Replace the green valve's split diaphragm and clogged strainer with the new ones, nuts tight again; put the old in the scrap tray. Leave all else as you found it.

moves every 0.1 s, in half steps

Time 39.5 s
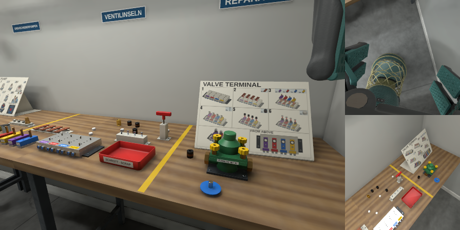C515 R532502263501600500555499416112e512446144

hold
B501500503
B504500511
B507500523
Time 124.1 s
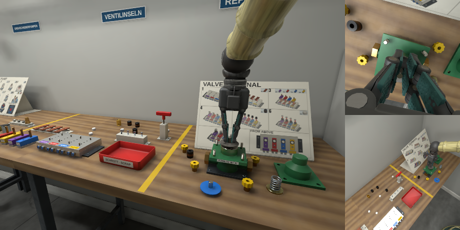C515 R544550378500600501595500468011e528457264

R464468508
R439482514
R413496520
R395506524e453492522
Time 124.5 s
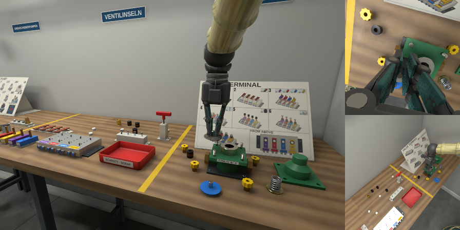C515 R529547381500600501595500469011e520454266

R388512526e452496527
R386518525
R388518523
R386516525
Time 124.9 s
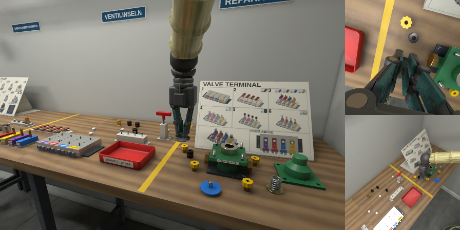C515 R505551387501600500595500469011e508453272

R388518526
R389518524
R386518525e443510532
R389518524502502501500e444512531
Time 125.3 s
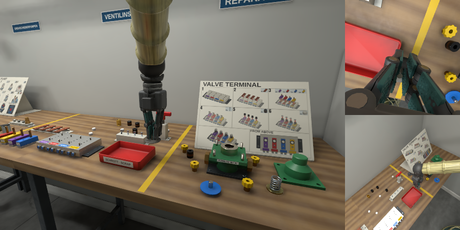C515 R480555392501600500595500468011e494454279

R389520524e440516533
R393518522e442518531
R402514521e443518530
R421512518e455516524
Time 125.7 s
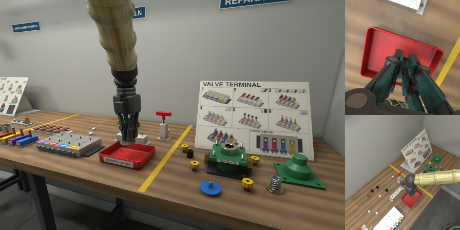C515 R457559397500600501595500468011e481458286

R445510514e478514519
R468506506e500510513
hold
hold
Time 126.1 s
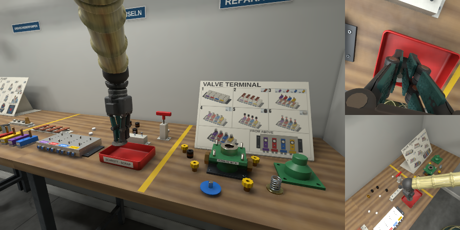C515 R451560399500600501595500468011e479460289

hold
hold
R497520500497500500500
R494540501
R496548502
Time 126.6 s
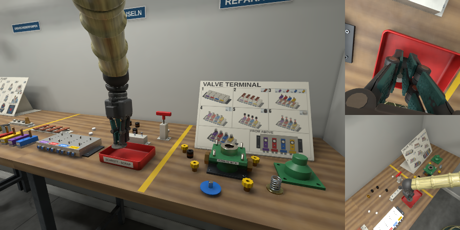C515 R451564399500600500595500468011e478461291

R498542499
R500530497
R500520500
hold
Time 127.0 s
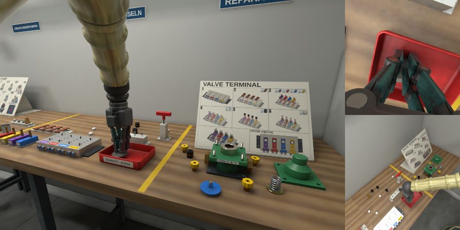C515 R451572399500600500595500468011e478464293

hold
hold
hold
R500500500500500500519
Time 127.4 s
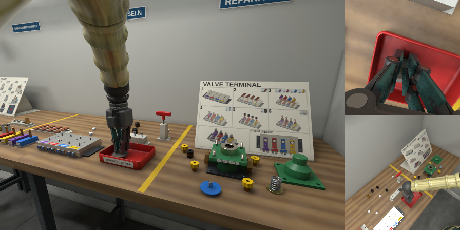C515 R451572399500600500595500468011e478464293

hold
hold
hold
R498496499
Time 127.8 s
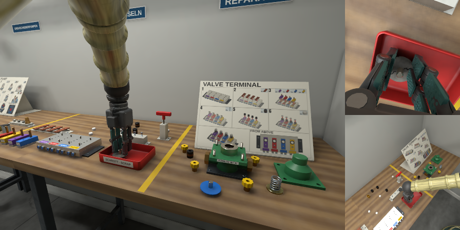C515 R451572399500600500595500468030e478464293

R498480499
R504458498
R521440496500500500503
R543432490500500500507
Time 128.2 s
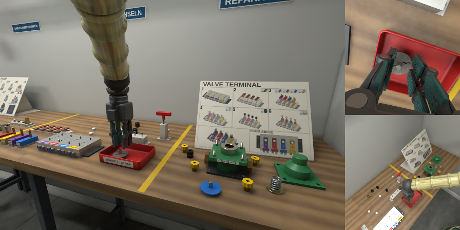C515 R453564398500600500595500468031e479461290

R574440481
R598454473500500500504e563474460
R613466470e572478461
R618474469498500499505e572482461
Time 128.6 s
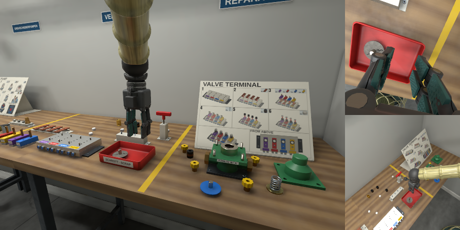C515 R472553393500600500595500468041e491455281

R618476469
R618478469498500499505
R621476468
R618476469500500500504
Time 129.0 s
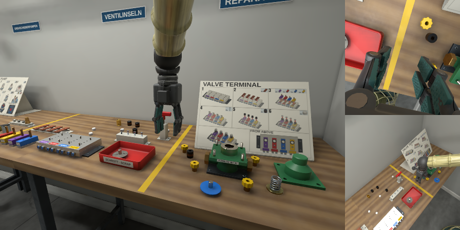C515 R499548386500600500595500468051e506452272

R618478469e564498461
R618482469498500499505e565502464
R618492469e562506467
R614504471501500498503
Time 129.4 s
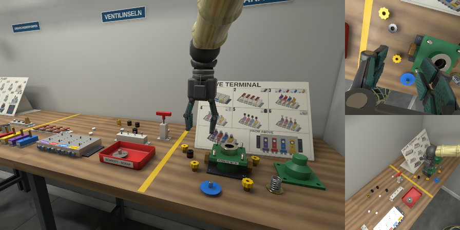C515 R525544379500600500595500468061e520452264

R603518472
R582530477
R550544487498500499500
R521552496
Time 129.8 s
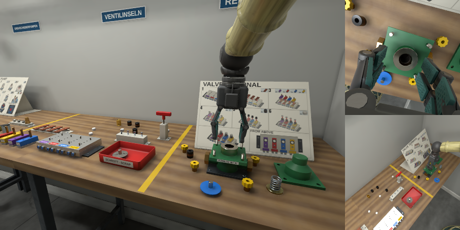C515 R543550374500600500595500468064e530455261

R504546498
R498534499
R498516499
hold
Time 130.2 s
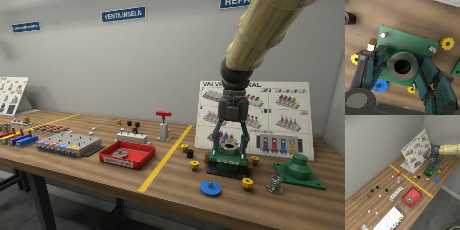C515 R544558374500600499595500468064e530457263

hold
hold
hold
R500500500500500500481
hold
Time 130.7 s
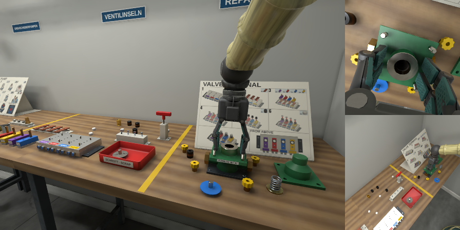C515 R544558374500600500595500468064e530457263

hold
hold
hold
hold
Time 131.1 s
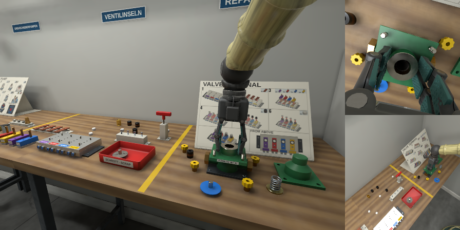C515 R544558374500600500595500468050e530457263

R499490502500500500492
R499474502e503496490
R491456498
R482444494
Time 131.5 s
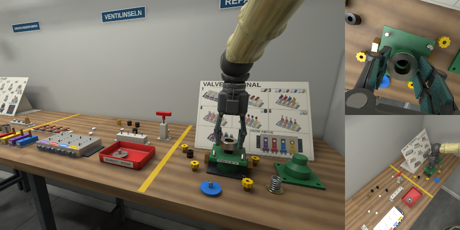C515 R543552374500600500595500468050e530456261

R460452490
R432474484500500500500
R411494478
R398506476
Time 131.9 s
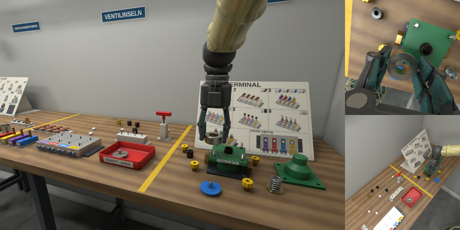C515 R527548370500600500595500468050e523450258

R396522475e460478493
R401544476e466486502
R414560478
R423568482
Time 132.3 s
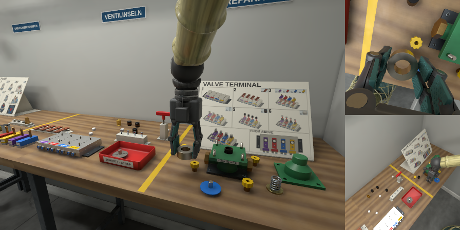C515 R507558366501600500595499468050e514446258

R442566487
R467560490
R488546496
R497534498
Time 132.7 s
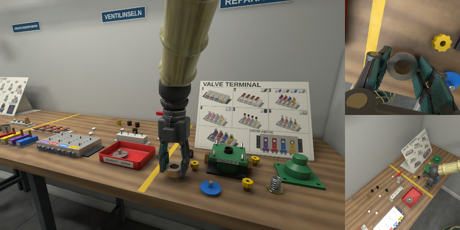C515 R501571364500600500595500468050e510447263

R498522499
R500512500
R500504500
hold
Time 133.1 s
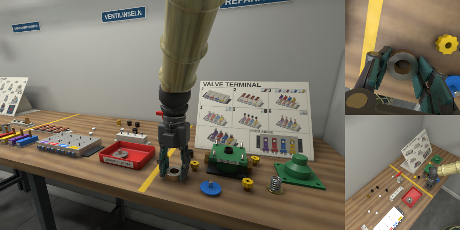C515 R501574364500600500595500468050e510448265

R500498500
R500498500
hold
R500500500
R498504499
R498506499
R500498500
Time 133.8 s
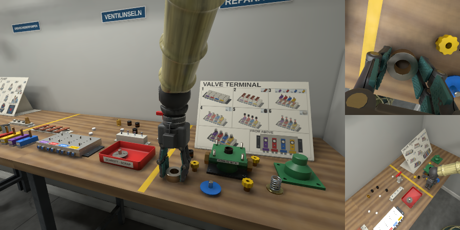C515 R501574364500600500595500468050e510448265

R500498500
hold
hold
hold
hold
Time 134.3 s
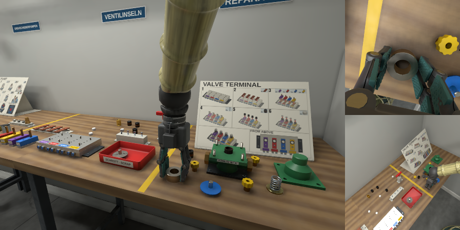C515 R501574364500600500595500468050e510448265

R500500500500500500514
hold
hold
hold
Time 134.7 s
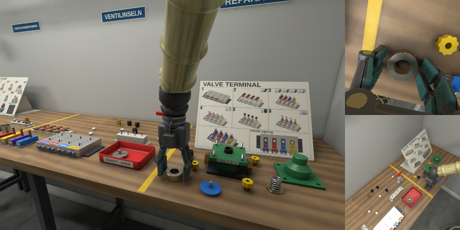C515 R501574364500600500595500468064e510448265

R498494499
R498478499
R503458500
R512436504
